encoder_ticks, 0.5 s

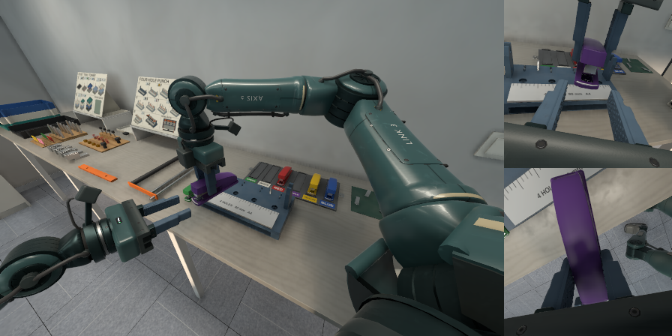R joints 112 31 -98 99 -70 91 -40, 443 -106 1072, 0 0 -100, -96 -28 0, 30. L joints 65 47 -77 121 -91 14 -17, 422 -33 1055, 25 -95 -17, -97 -25 0, 48. Torso joints 393. Base. Camera 107 -44 1340, 72 -41 -55, -49 -87 0
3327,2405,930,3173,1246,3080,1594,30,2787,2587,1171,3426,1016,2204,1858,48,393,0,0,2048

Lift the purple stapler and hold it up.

3329,2405,930,3173,1249,3081,1608,18,2789,2583,1168,3424,1000,2207,1871,48,393,0,0,2048
